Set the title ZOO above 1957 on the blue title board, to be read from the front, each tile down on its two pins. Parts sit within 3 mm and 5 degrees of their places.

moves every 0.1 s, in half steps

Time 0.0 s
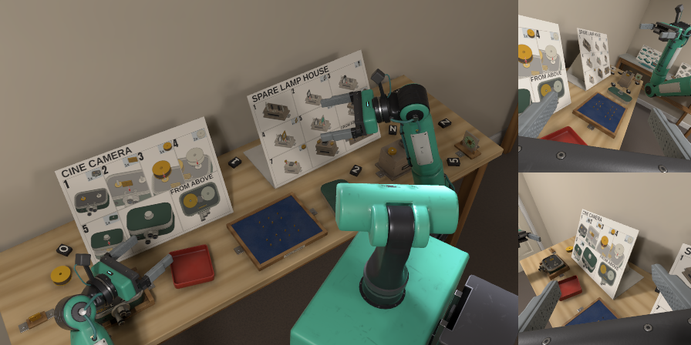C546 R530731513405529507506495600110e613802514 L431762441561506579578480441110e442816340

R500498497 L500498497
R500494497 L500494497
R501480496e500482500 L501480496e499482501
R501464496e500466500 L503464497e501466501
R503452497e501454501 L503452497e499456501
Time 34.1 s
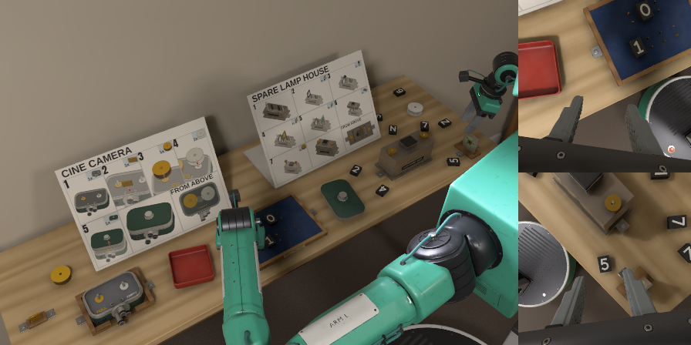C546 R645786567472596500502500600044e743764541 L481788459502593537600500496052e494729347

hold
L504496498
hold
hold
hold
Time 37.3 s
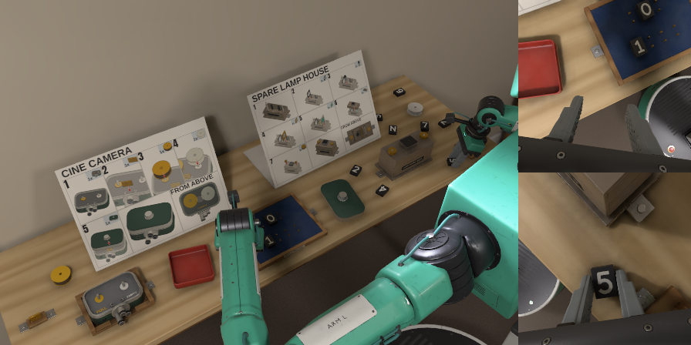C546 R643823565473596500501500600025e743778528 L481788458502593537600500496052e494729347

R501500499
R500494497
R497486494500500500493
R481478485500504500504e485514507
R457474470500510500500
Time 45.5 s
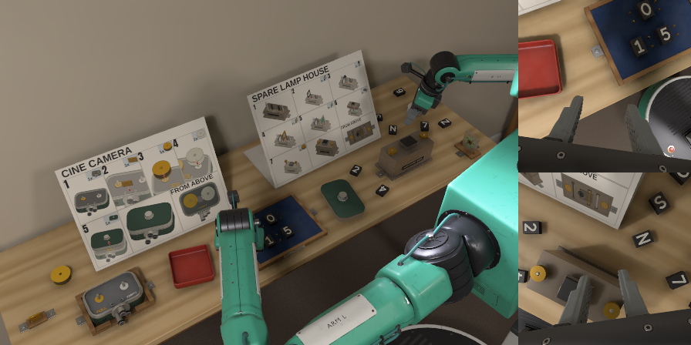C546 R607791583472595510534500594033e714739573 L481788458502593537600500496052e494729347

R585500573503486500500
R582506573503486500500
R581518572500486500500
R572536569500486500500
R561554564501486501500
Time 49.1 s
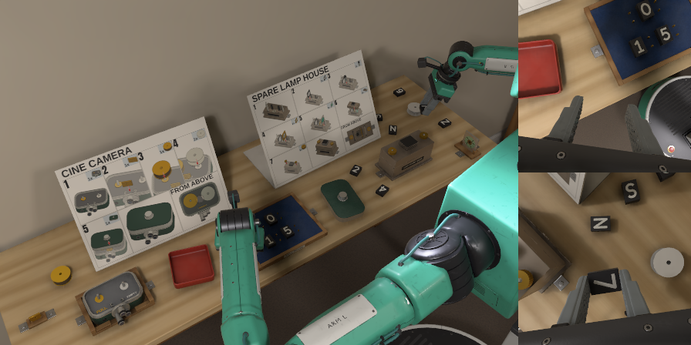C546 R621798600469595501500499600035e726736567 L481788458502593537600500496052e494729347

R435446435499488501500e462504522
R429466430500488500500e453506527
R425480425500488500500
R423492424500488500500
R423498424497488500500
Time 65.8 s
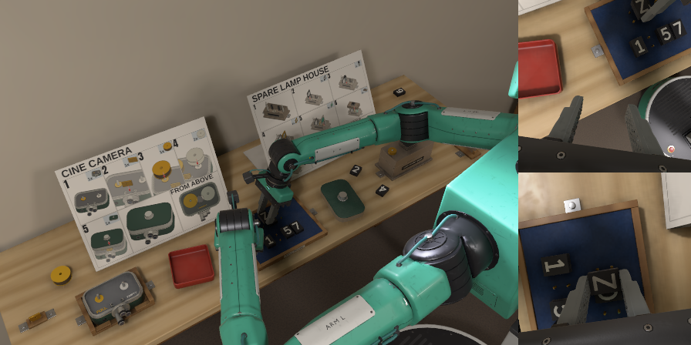C546 R495813502475595482444501583035e598757542 L480789458502593537600500496052e494729347

R494504494500502500500
R494504494
R496504496
R497506497
R500506497
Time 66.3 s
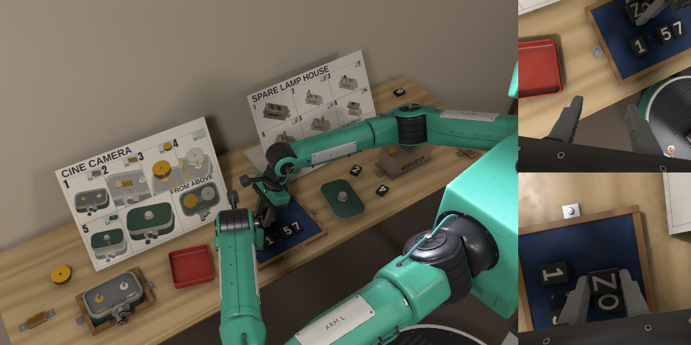C546 R493815501475595482445501584035e596758539 L480789458502593537600500496052e494729347

R500508497
R501508499
R501506499
R503506500
R503508500
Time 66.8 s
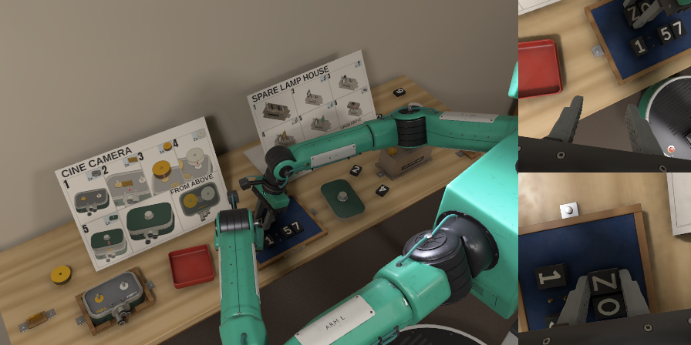C546 R492818501475595482445501584035e596759538 L480789458502593537600500496052e494729347

R503508500
R503506500
hold
hold
R503502500500500500516
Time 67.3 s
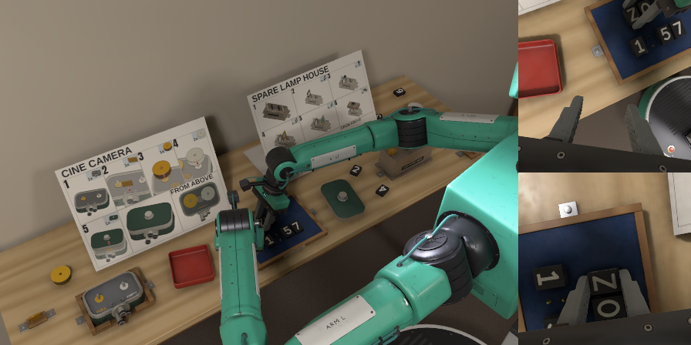C546 R492819501474595483445500584036e596759538 L480788458502593537600500496052e494729347

R503496500
R503482500
R504464501500502500500
R510442504500508500500
R520424511500514500500
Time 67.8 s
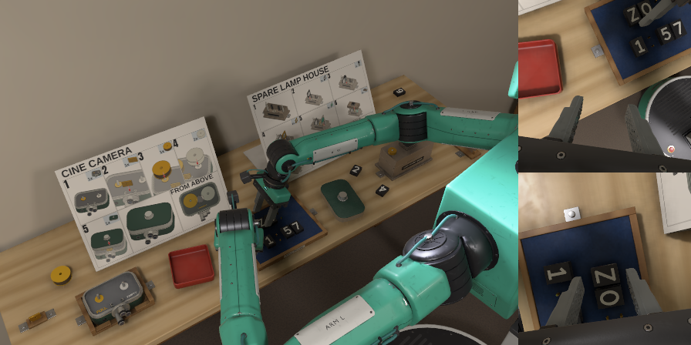C546 R493810501473595484449500586051e596756541 L480789458502593537600500496052e494729347

R542428529500518500500
R566442547499522501500
R581460558499522501500
R586478560500522500500
R588492562499524499500
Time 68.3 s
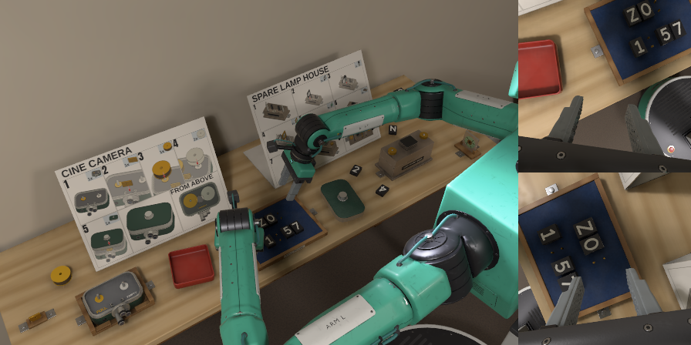C546 R512798515470595490467500595051e612752558 L481788459502593537600500496052e494729347

R588498564499524499500
R588500567500524500500
R587500569500524500500
R584500572500524500500
R582498573500522500500
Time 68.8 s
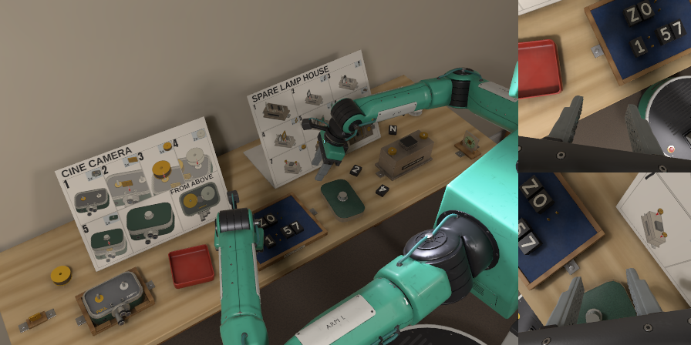C546 R535798535467594497490500600051e636753572 L480788458502593537600500496052e494729347

R581500574500522500500
R578500577500524500500
R577498579500524500500
R575498580500524500500
R575500580500524500500
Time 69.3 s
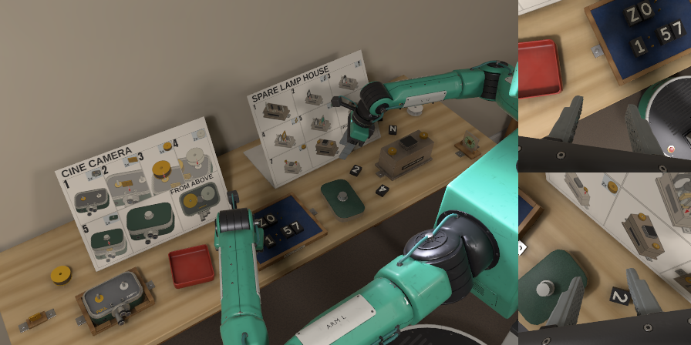C546 R555798557467594504513500599051e661752579 L480788458502593537600500496052e494729347

R575500580500524500500
R574498582501522501500
R573498580501522501500
R573498580500524500500
R573498583500524500500
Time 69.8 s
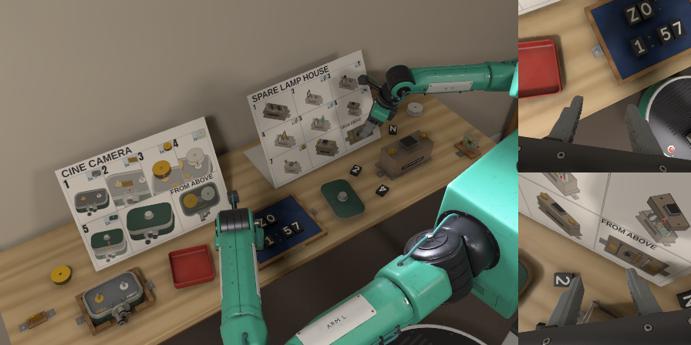C546 R574798579468594512534500594051e684749579 L481788458502593537600500496052e494729347

R570498583501524501500
R570498586501524501500
R567498586501524501500
R566498588501524501500
R566498588501524501500e534482494
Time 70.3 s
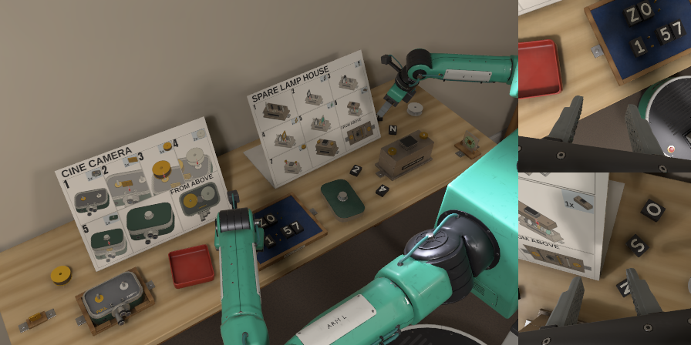C546 R592798603470593519555500584051e700746577 L481788458502593537600500496052e494729347

R564498589500524500500
R560496591501524501500
R559500592501524501500
R557502591503524500500
R556506592503524500500
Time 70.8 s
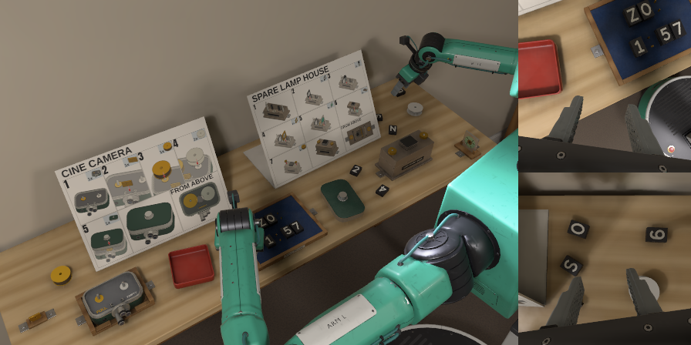C546 R608799629475593526572500569051e707743575 L481788459502593537600500496052e494729347

R552516591501522501500
R546530588501522501500
R534544574503522500500
R525554557501520499500
R511550535501516499500
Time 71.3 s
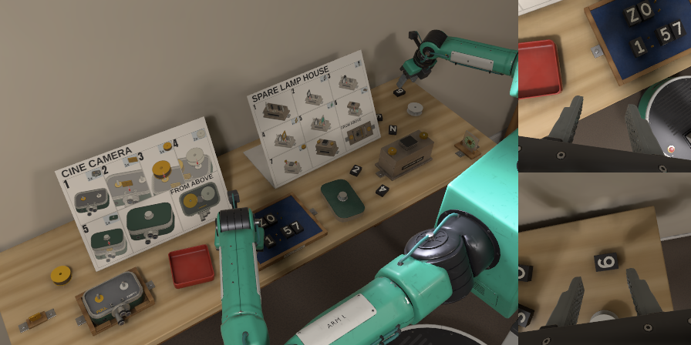C546 R617810650480593531585500553051e702747576 L481788459502593537600500496052e494729347

R502540518503512500500
R497522506
hold
hold
hold
R499504499500498500500
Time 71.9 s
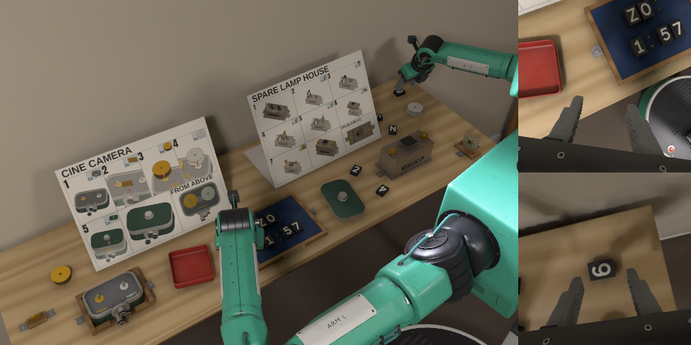C546 R617814652481593532587500550051e700749576 L481788458502593537600500496052e494729347

R496510499500496500500
R493518502500496500500
R493522504
R494524506500498500500
R496522507e480506503
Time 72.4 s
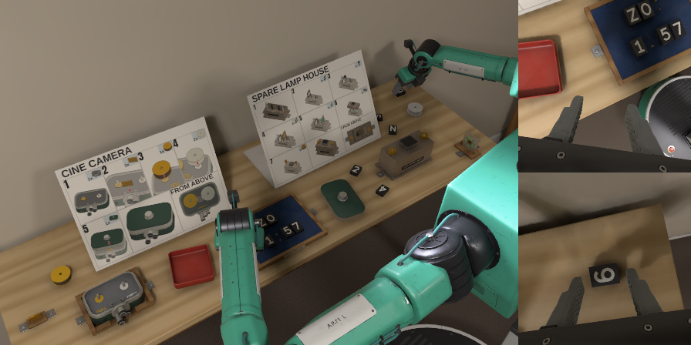C546 R615820653481593532585500552051e697751576 L481788459502593537600500496052e494729347

R496516504
R500508503
hold
hold
R500498500
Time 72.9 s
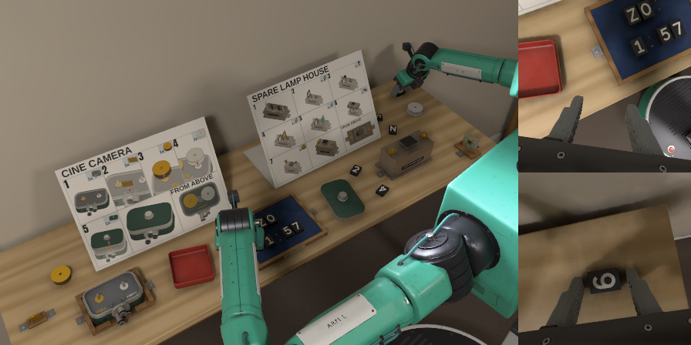C546 R614823654481593532585500553051e695752577 L481788459502593537600500496052e494729347

hold
R501498499500500500477
hold
hold
hold
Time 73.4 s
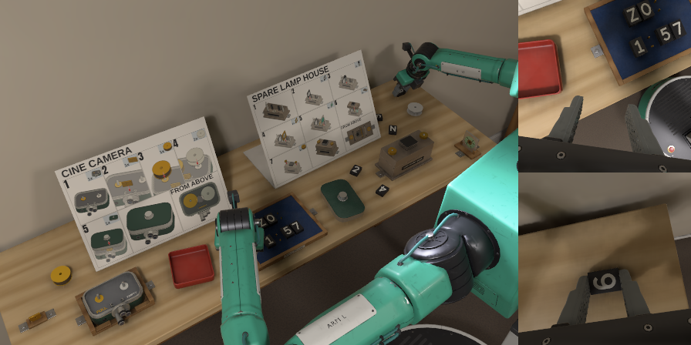C546 R614823654481593531585500553035e695752577 L481788459502593537600500496052e494729347

R501494499
R500478497501498501500
R498456496501494501504
R496430490500488500500
R492412482500482500500
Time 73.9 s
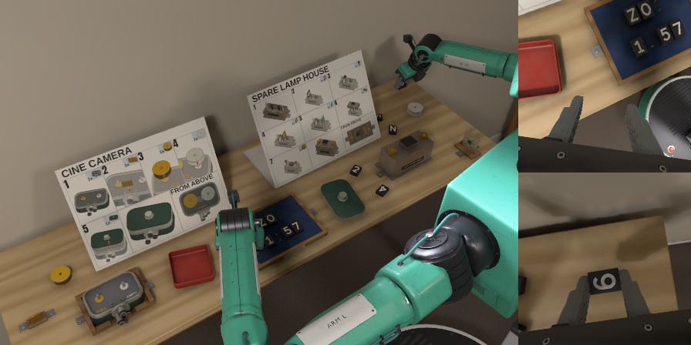C546 R613812652478593531581500558035e697749577 L481788459502593537600500496052e494729347

R484402465500480500500
R476408447499478499500
R467426427497476500500
R461446410499476501500
R458468402500478500500
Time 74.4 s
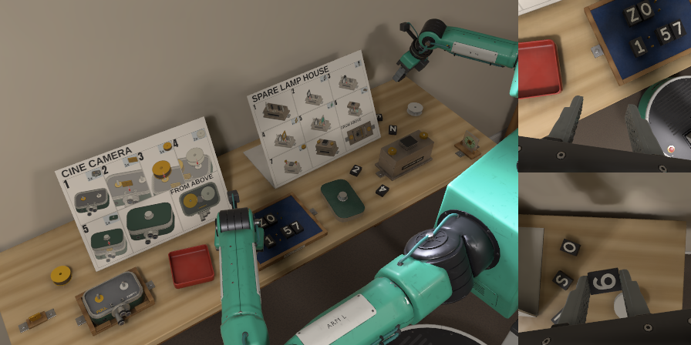C546 R606792634472592526567499574035e704742577 L481788459502593537600500496052e494729347

R454482398500478500500
R452494396497478500500e496498502
R451500395497476500500
R449500397499476501500
R448500395500476500500
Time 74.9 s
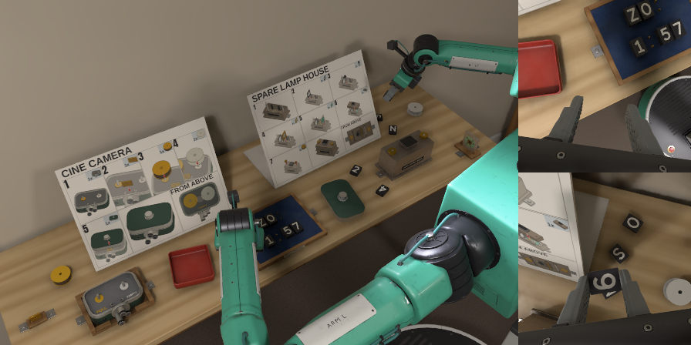C546 R593790606467593519550500587035e703742577 L481788459502593537600500496052e494729347

R447500399500478500500
R445500401497478500500
R444500402497478500500
R442500401500476500500e445510511
R441498402500476500500
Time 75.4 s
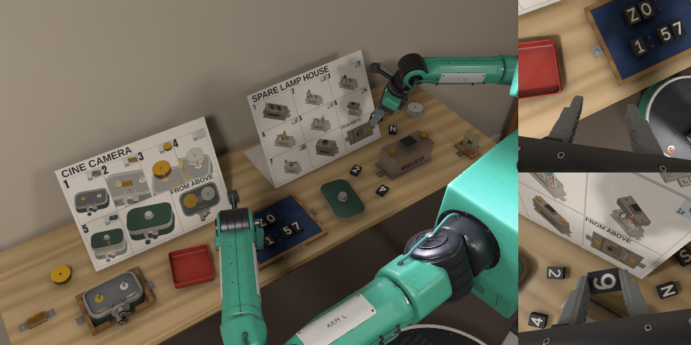C546 R577791579464593512530499596035e692745579 L481788459502593537600500496052e494729347

R438498402499478501500
R438498405500478500500
R440498407500476500500
R438498405499476501500
R438500405499478501500
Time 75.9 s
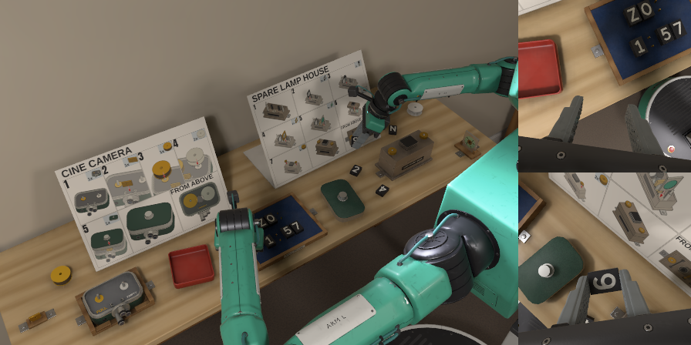C546 R560790553463593503508500600035e672750580 L480788458502593537600500496052e494729347

R437498407500478500500e409508494
R436498408500478500500e408504489
R434498410499478501500
R433498411499476501500
R431498413500476500500
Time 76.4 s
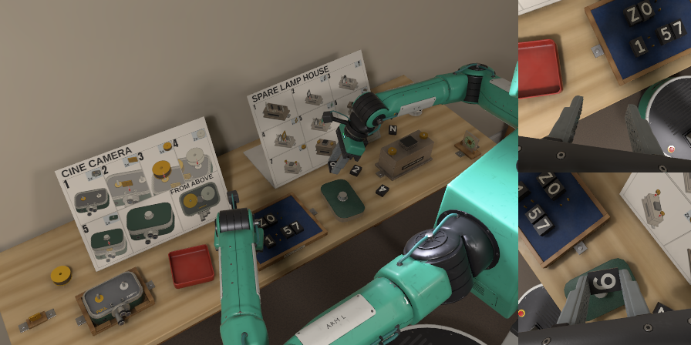C546 R542790527463593495486500599035e646752576 L480789458502593537600500496052e494729347

R429498415501478501500
R429498418500478503500
R427498420499478501500
R425502423499478501500
R425512425500478503500
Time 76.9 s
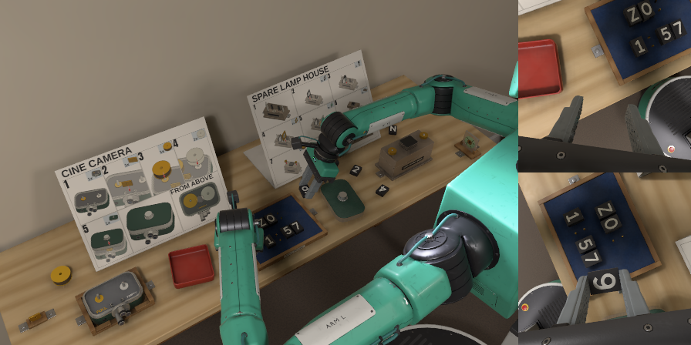C546 R521791505465593487466500594035e621753564 L480789458502593537600500496052e494729347

R429532430500478503500
R439552439500478500500
R457566456500478500500
R475574474500482503500
R490566488500486503500
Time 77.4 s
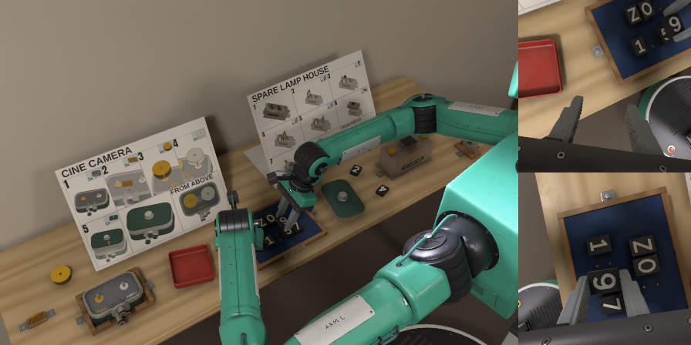C546 R508808492468593481448500585035e607759551 L480789458502593537600500496052e494729347

R500548497499490501500
R504526498
hold
hold
R503498500
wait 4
R506498500
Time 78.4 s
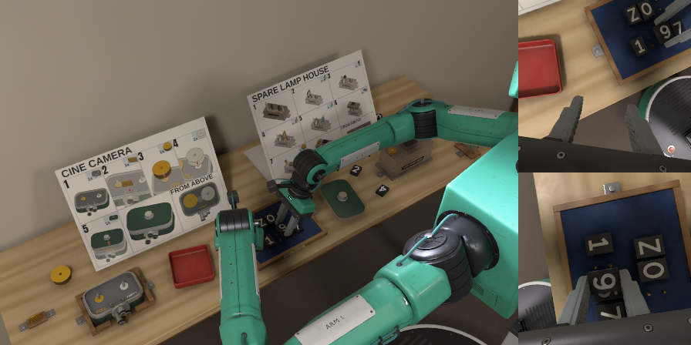C546 R508813492468593479445500584035e607762549 L480789458502593537600500496052e494729347

hold
R503498500
hold
R500498497
R497500497501498501500
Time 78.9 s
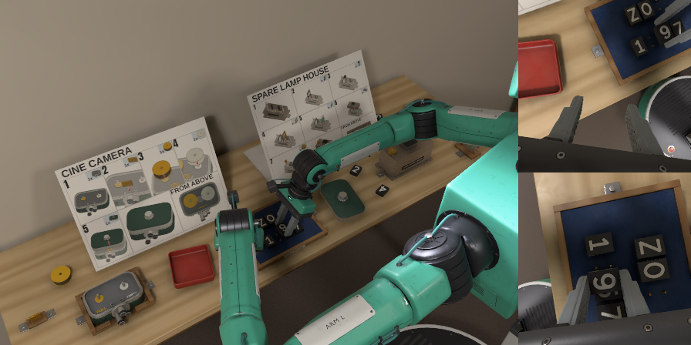C546 R507813491468592479445500584035e607762549 L480789458502593537600500496052e494729347

R494502494
R494502494
R496504493
R497504494
R496504496
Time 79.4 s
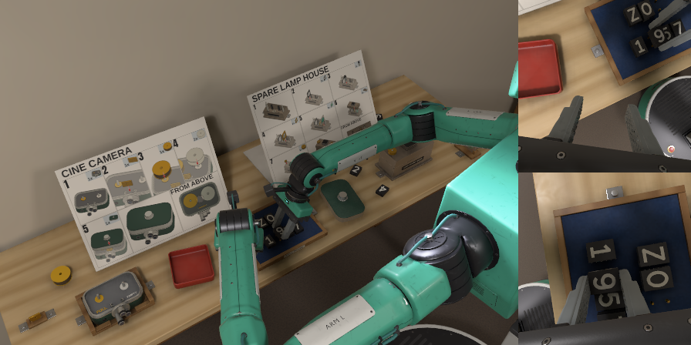C546 R505814490468593479445500583035e605762547 L480789458502593537600500496052e494729347

R496506496
R498508496
R500506497
R501506499
R503506500
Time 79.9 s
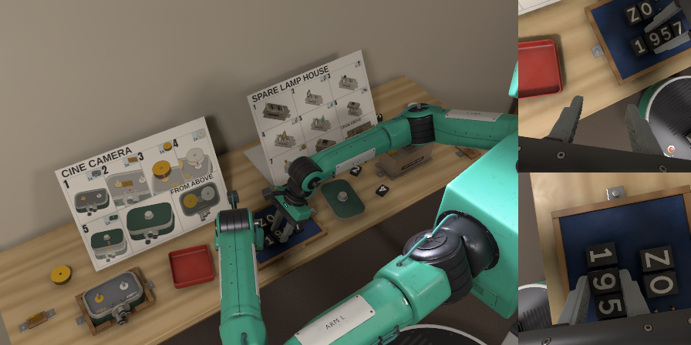C546 R504817489468593479445500583035e605763546 L480789458502593537600500496052e494729347

R503508500
R501508501
R503508500
R503504500
hold
hold
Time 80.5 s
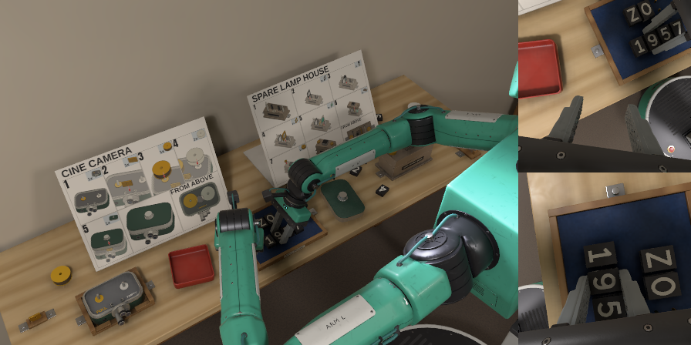C546 R504819489468592479445500583035e605764545 L480788458502593537600500496052e494729347

R504500501499500499522
R504496501
R503484500500500500500
R504466501
R516448515500508500500
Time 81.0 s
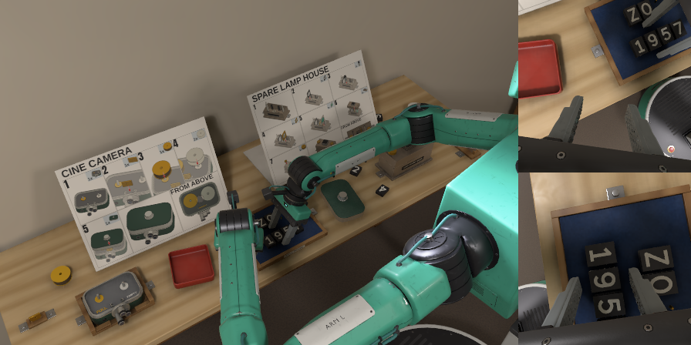C546 R505817489469593479444500583057e605763546 L480789458502593537600500496052e494729347

R529434533500518500500
R546436550500524500500
R559446562500528500500
R568456571500530500500
R571464573500530500500
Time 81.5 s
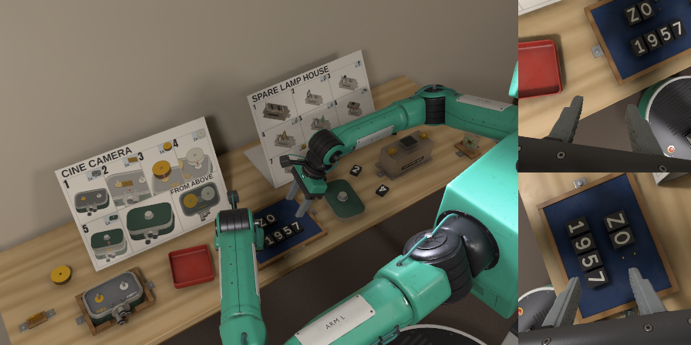C546 R517801504464592487465500594057e617757560 L480788458502593537600500496052e494729347

R574472573500528500500
R575478575500528500500
R577482576499530499500
R577482576499530499500
R577482576501530499500
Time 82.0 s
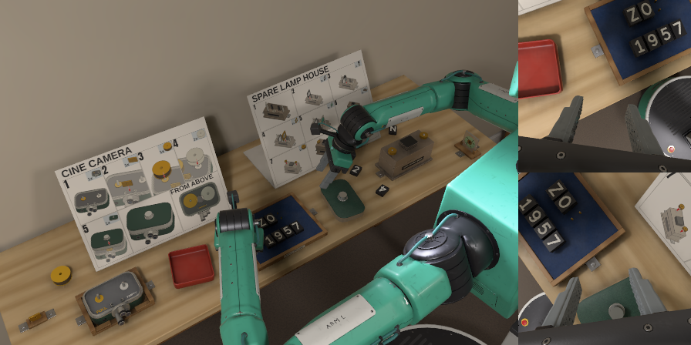C546 R537794525462592497493501600057e639755573 L480788458502593537600500496052e494729347

R577482576501530499500
R578482577500530500500
R578486577500530500500
R577488576500530500500
R577488576499530499500
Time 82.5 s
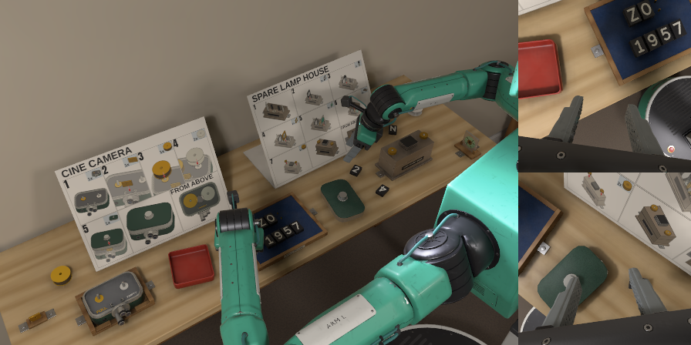C546 R558790547462592508522500598057e664752579 L480788458502593537600500496052e494729347

R575490577499530499500
R577494579501530499500e582480504
R577496579501530499500e582478501
R577496579500530500500
R575498580500530500500
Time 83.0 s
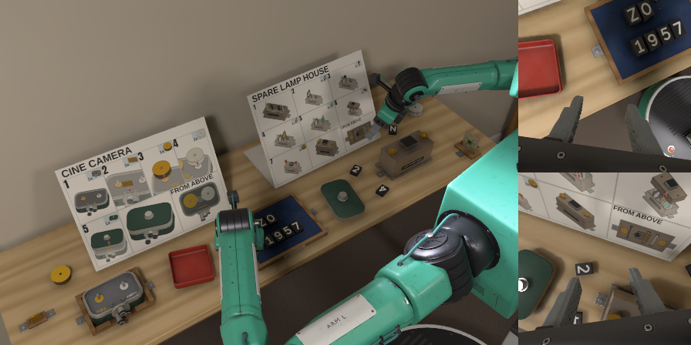C546 R576789566466592517546501589057e687747580 L480789458502593537600500496052e494729347

R574502582500530500500
R574504582501530499500
R571506582503530500500
R564512586501528501500
R557518591500528500500
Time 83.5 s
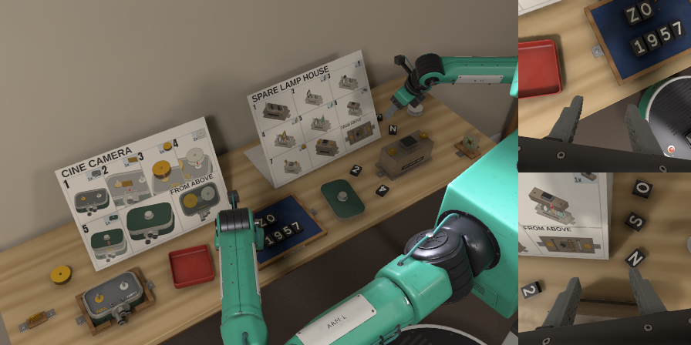C546 R596791592472592527571501570057e705744576 L481788458502593537600500496052e494729347

R543524594500530500500e515496495
R528530596500530500500e492500503
R509536595501528499500
R492542592503526500500
R477546585501516501500
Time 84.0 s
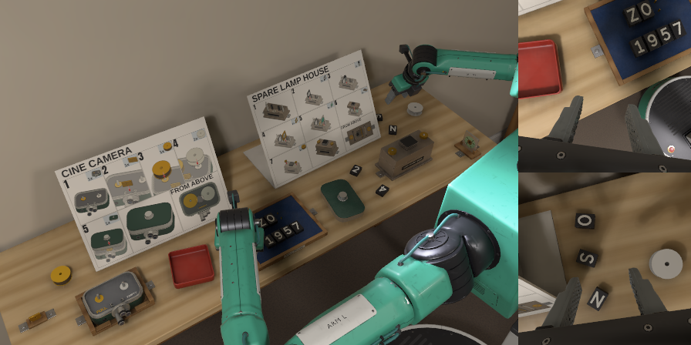C546 R601801619481592533587501548057e702746576 L481788459502593537600500496052e494729347

R466546576
R462540563
R464534549
R471524533
R479516522
